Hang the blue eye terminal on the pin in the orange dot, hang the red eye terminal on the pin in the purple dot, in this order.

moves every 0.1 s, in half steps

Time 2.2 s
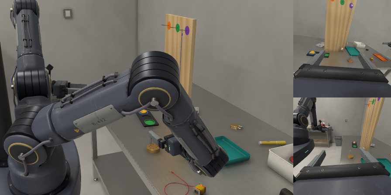C520 R520607476459507591590490542110e506542393 L438607573599507514515488402110e383525569

R499498498 L499498498500500500460
L503496498500502500460
L510492497500506500460
L521484494500512503500
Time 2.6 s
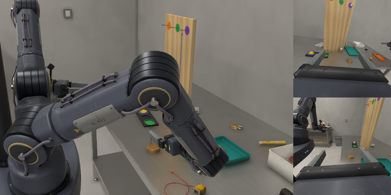C520 R520607476458507591590490542110e506542393 L439606573599507511512488401106e384524568

L532474493499516506500
L545464490498524507460
L557456489498530507460
L567450488496532508460
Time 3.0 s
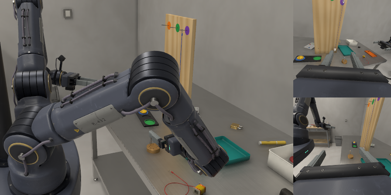C520 R520607476459507591590490542110e506542393 L450598571599512493494487401049e390516560

L571446487497532510468
L576442487496532511500
L580440489496528511500
L582440492497522512500
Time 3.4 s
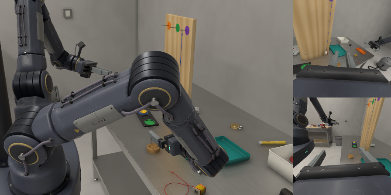C520 R520607476458507591590490542110e506542393 L467587569594520471474482405024e394509550

L585438492498518514500
L586438494498512514500
L588438495501506514500
L588440500502500516500
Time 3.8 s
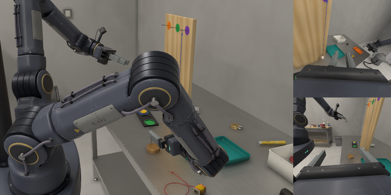C520 R520607476458507591590490542110e506542393 L485574569588530464469479407024e395506545

L590440501505494516500
L589444504509486518500
L586448506512480519500
L584450510514476517500
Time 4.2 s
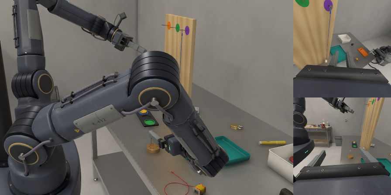C520 R520607476459507591590490542110e506542393 L504563570586543474481481404024e395505542

L584454513515474516500
L578460515518474516500
L576464517519474515500
L565470515517474512500
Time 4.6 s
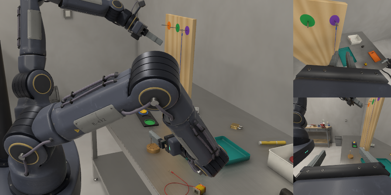C520 R520607476459507591590490542110e506541393 L520554573584555495500492400024e399506545

L555474515516478511500
L538482513513484507500
L525488509509488505500
L511494504504492502500
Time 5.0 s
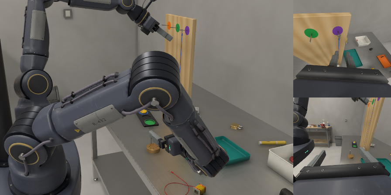C520 R520607476458507591590490542110e506541393 L528551575581559508511500401024e406507547

L504498502
L498500501
hold
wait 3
L496498498
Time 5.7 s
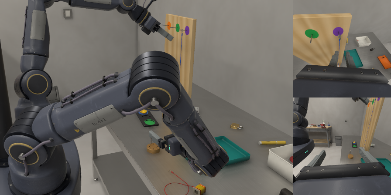C520 R520607476458507591590490542110e506541393 L529551575581558509511500401024e407507547

hold
hold
hold
L504496502
L511494504
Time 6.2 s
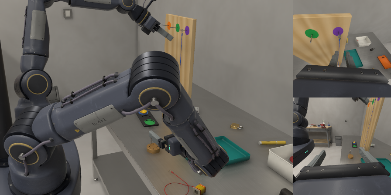C520 R520607476458507591590490542110e506541393 L529551575581558509511500401024e407507547

L522494508
L530494512
L533494513
L529494511e532514518
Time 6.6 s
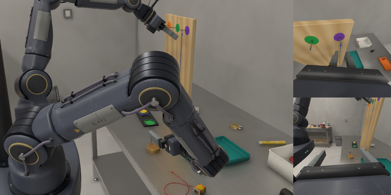C520 R520607476459507591590490542110e506541393 L535550578580559509511500401024e412509549

L523496510
L519498511500498500500
L514498505
L507496502500500500500
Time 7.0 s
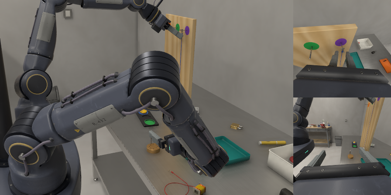C520 R520607476458507591590490542110e505541393 L539549580580559509512500401024e417511552

L501498502
hold
hold
L499498498500500500476
hold
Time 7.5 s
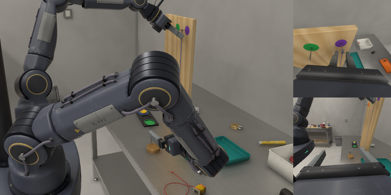C520 R520607476458507591590490542110e505541393 L540549580580559509512500401024e417511552

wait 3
L497500500
hold
hold
L496498498
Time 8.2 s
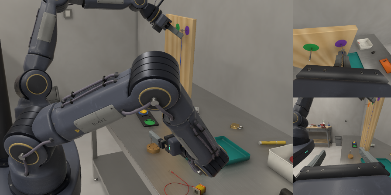C520 R520607476458507591590490542110e505541393 L540549580580559509512500401003e417511552

L493498498
L486496495
L481494492
L474492490
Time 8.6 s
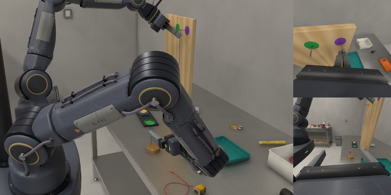C520 R520607476458507591590490542110e505541393 L537549579580559509512500401003e416510551

L467492490
L464494500
L466494511
L468496530
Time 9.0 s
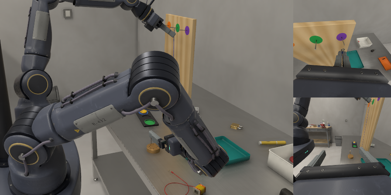C520 R520607476458507591590490542110e505541393 L531548580580559509512500401003e410508549

L470498543
L471498551
L469496552
L469498552
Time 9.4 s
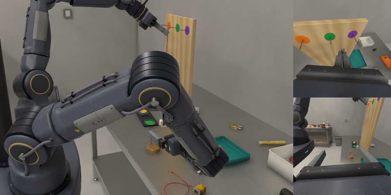C520 R520607476458507591590490542110e506541393 L525548590580559509511500401003e407509550

L471498553
L473498554
L476498554
L477498556
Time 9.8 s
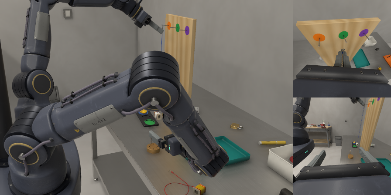C520 R520607476458507591590490542110e506541393 L520548600580559509511500401003e407510553

L477498556
L479498554
L481498550
L488500543e507516525
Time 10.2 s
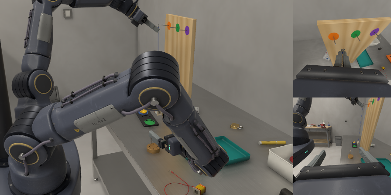C520 R520607476458507591590490542110e506541393 L516548612580559509511500401003e408512556

L495498532
L503500520
L509498508
L510498503
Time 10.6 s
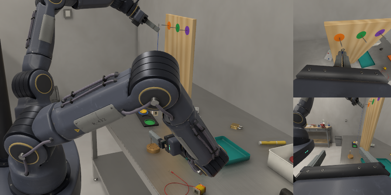C520 R520607476459507591590490542110e506541393 L517548616580559509511500401003e410515560

L506498501
hold
hold
L499498498
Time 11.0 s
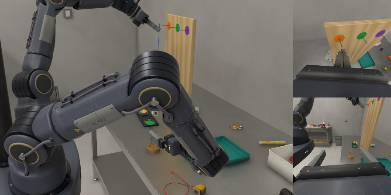C520 R520607476458507591590490542110e506541393 L518548617580559509512500401003e411515561

hold
hold
hold
hold
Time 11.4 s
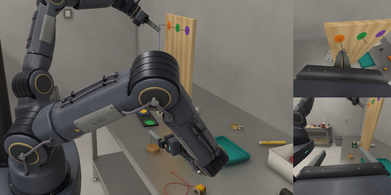C520 R520607476458507591590490542110e506541393 L518548617580559509512500401003e411515561

hold
hold
hold
hold
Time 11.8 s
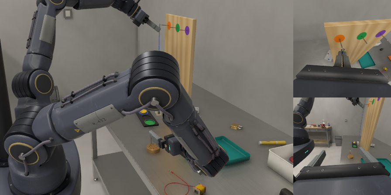C520 R520607476458507591590490542110e506541393 L518548617580559509512500401003e411515561

hold
hold
hold
hold
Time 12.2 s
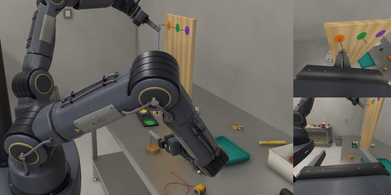C520 R520607476458507591590490542110e506541393 L518548617580559509512500401003e411515561

hold
hold
hold
L500498500
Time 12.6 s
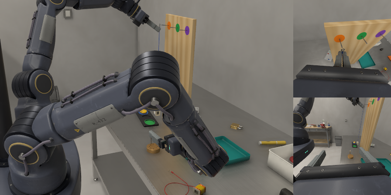C520 R520607476458507591590490542110e506541393 L518548617580559509512500401003e411515561

L503498500
L506498501
L507498502
L508498504
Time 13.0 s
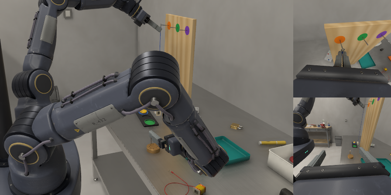C520 R520607476458507591590490542110e506541393 L519548617580559509512500401003e412516561

L510498503
L510498503
L510498503
L507500502
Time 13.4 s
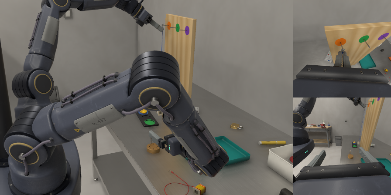C520 R520607476458507591590490542110e506541393 L522549619580559509512500401003e414517563

L508500501
L507500502
hold
hold
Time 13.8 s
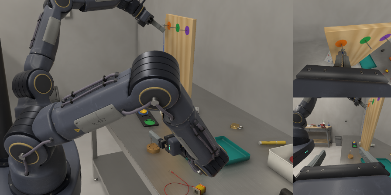C520 R520607476458507591590490542110e506541393 L523549619580559509512500401003e416518563

hold
hold
hold
hold
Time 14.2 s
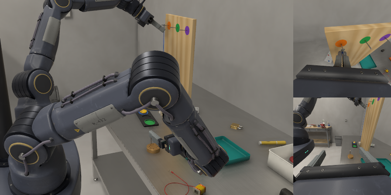C520 R520607476458507591590490542110e506541393 L523549619580559509512500401003e416518563

hold
hold
hold
hold
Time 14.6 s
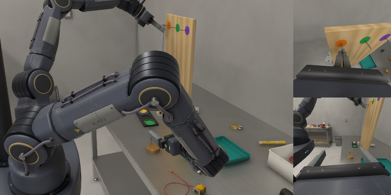C520 R520607476458507591590490542110e506541393 L523549619580559509512500401003e416518563

hold
hold
hold
hold
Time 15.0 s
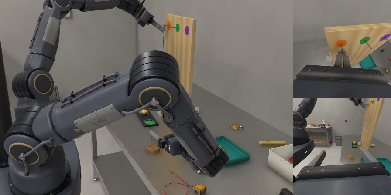C520 R520607476458507591590490542110e506541393 L523549619580559509512500401003e416518563

hold
hold
hold
hold
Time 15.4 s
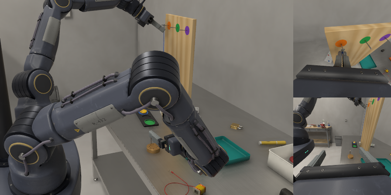C520 R520607476458507591590490542110e506541393 L523549619580559509512500401003e416518563

L498498497500500500520
hold
hold
hold
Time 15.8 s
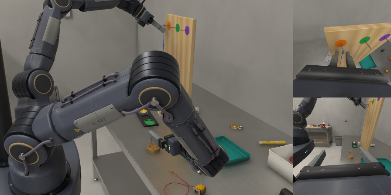C520 R520607476458507591590490542110e506541393 L523549619580559509512500401023e416518563

hold
hold
hold
hold
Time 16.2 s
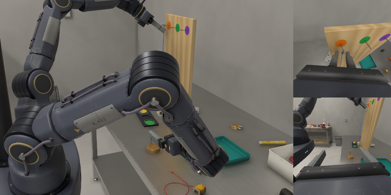C520 R520607476458507591590490542110e506541393 L523549619580559509512500401023e416518563

hold
hold
hold
hold
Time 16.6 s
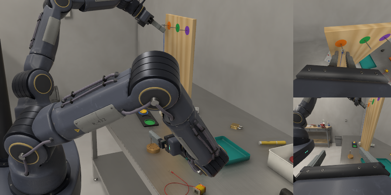C520 R520607476458507591590490542110e506541393 L523549619580559509512500401023e416518563

R497500500500500500460
R501506504496500498460 L493498498
R504512512495498496460 L486498495
R507524522488498494500 L475498491
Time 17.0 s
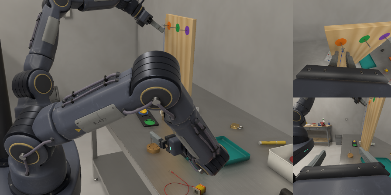C520 R520609478458510590590490543102e506542394 L521549619580559509512500401023e415518563

R509534531484496492500 L466498486
R513546543477496490460 L451498485
R518558549472496487460 L438500485
R519566554469494486460 L424502491
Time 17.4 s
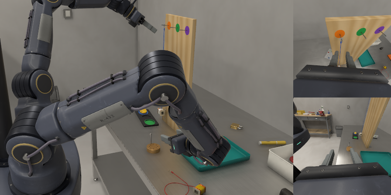C520 R524619487456529585587491548044e509543403 L511549616580559509512500401023e407513558

R518572552468494485472 L416504497
R517576551468494485500 L412506508
R514578545468496485500 L412510520
R512582541466494486500 L414512539
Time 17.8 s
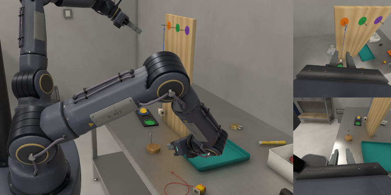C520 R527634497457549576585493553023e512547418 L496551618580559510512500401023e399509552

R510580535466494486500 L422514553
R506582531468494485500 L431516564
R504580525471496485500 L440518567
R501570517475496487500 L452514562
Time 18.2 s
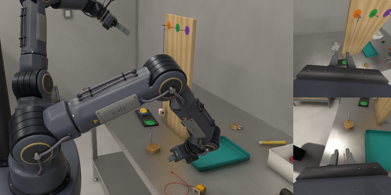C520 R528652504460570559581498558023e512552434 L480555632580559509512500401023e398511555

R500556513480496490500 L465512553e498528540
R499540506485498494500 L475508537
R500526503489500496500 L483504524
R500512500495500496500 L492498509
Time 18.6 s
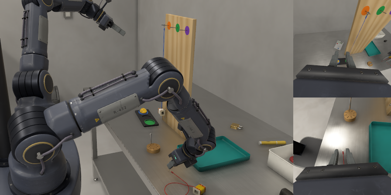C520 R528660506462578551580500559023e511555442 L475557639580559509511500401023e397516561

hold
hold
hold
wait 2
R498496497 L501496494
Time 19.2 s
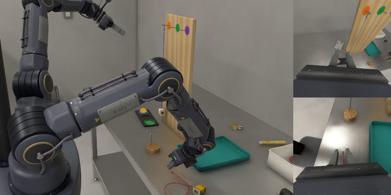C520 R528661506463578551580500560023e511556443 L475557639580559509512500401023e397516562

hold
hold
hold
hold
R499504498
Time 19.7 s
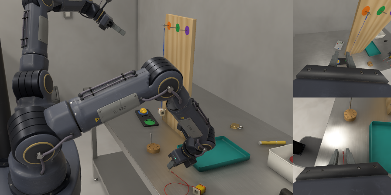C520 R528660506463578551580500560023e511555442 L476556639580559509512500401023e397516562

R497508500
R497510500
R498510501500502500500
R498510501
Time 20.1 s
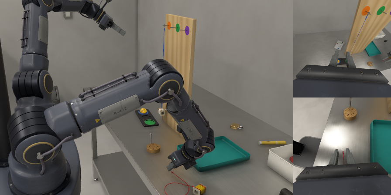C520 R528663506463578551581500559023e511557443 L476556639580559509512500401023e397516562

R498510501
R498510501
R497510500
R499510498
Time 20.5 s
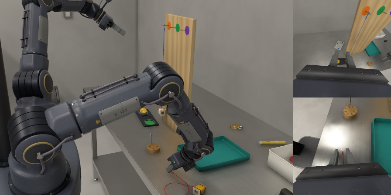C520 R528665507463578551581500559023e512559444 L476556639580559509512500401023e397516562

R499512498
R500512497
R499510498
R500508497
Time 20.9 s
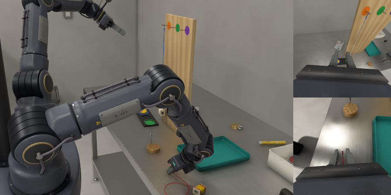C520 R528667507463578551581500559023e512561444 L476556639580559509512500401023e397516562

R499498498
hold
hold
hold
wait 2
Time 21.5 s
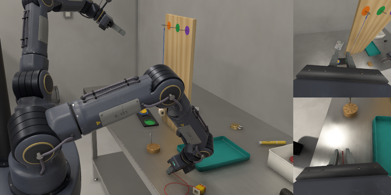C520 R528667507463578551581500559023e512561444 L476556639580559509512500401023e397516562

R499498498500500500477
hold
hold
hold
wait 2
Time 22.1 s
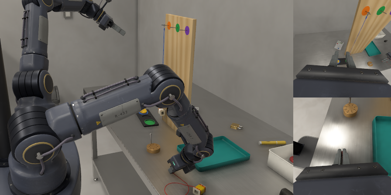C520 R528667507463578551581500559004e512561444 L476556639580559509512500401023e397516562

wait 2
R500492497
R499484496502502499500
R499470496505502496500
R501460494509502495500
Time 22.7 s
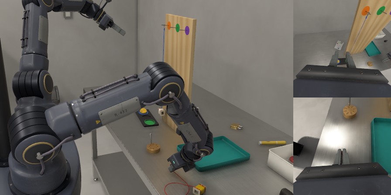C520 R528664506464577552581499558003e512558442 L476556639580559509512500401023e397516562

R506446488514504492500
R506438485520506490500
R509430483526506485500
R510430480529508482500
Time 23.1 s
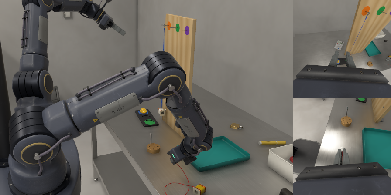C520 R529652504472572563583485554003e512549431 L476556639580559509512500401023e397516562

R513428475534510481500
R515428473534510481500
R517430469534512481500
R518432468531514481500
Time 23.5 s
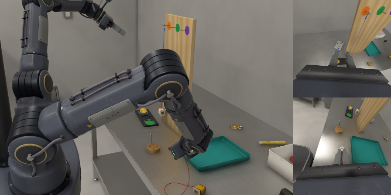C520 R533638499486558580583462542003e511544410 L476556639580559509511500401023e397516562

R520432464531516481500
R522434463529516482500
R523432462531518484500
R522430463532520485500
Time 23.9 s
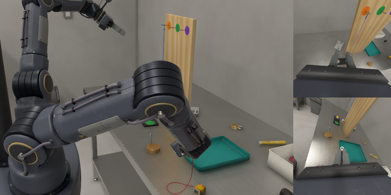C520 R538624492503541591581445522003e507546389 L476556639580559509511500401023e397516562

R521430466532522485500
R521430466530522487500
R520428467531522491500
R518428471531524494500
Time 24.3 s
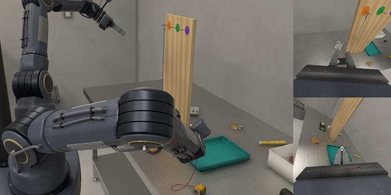C520 R542609485521520596577437496003e501553371 L476556639580559509511500401023e397516562

R518426474532524495500
R516424475532524495500e478548452
R511424479533524497500
R509426483533524500500
